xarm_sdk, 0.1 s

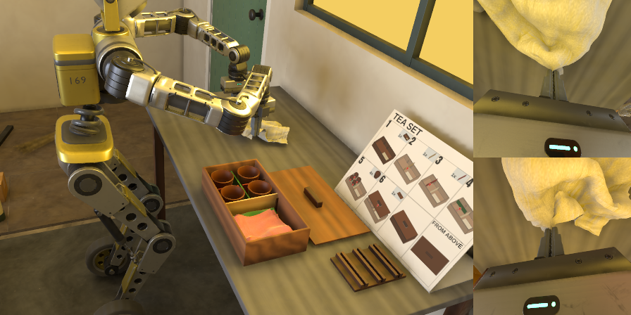R 485 -107 63, 0 0 -100, 97 24 -1, 2. L 473 74 68, 0 0 -100, -100 -4 0, 1. Base. Camera -58 -1337 803, 31 79 -53, 94 -32 7
right.set_servo_cartesian([485.4, -106.7, 63.1, -179.7, 0.1, 104.2])
right.set_gripper_position(13)
left.set_servo_cartesian([472.5, 74.0, 68.5, 179.8, 0.2, -87.8])
left.set_gripper_position(10)
base.move(0.0, 0.0, 0.0)

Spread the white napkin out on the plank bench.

right.set_servo_cartesian([487.4, -111.7, 86.1, -179.7, 0.1, 100.2])
right.set_gripper_position(0)
left.set_servo_cartesian([475.5, 76.0, 89.5, 179.8, 0.3, -87.8])
left.set_gripper_position(0)
